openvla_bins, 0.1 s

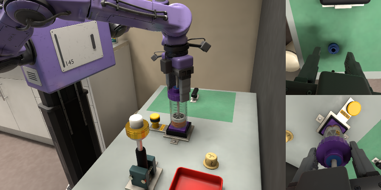R 108 -6 634, 11 89 44, -40 -37 84, 62. L 144 -42 934, 11 89 44, -60 41 -69, 49. Base. Camera 436, -11 -89 -44

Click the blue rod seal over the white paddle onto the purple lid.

128 128 128 132 162 145 159 128 128 128 128 128 128 133 128 128 128
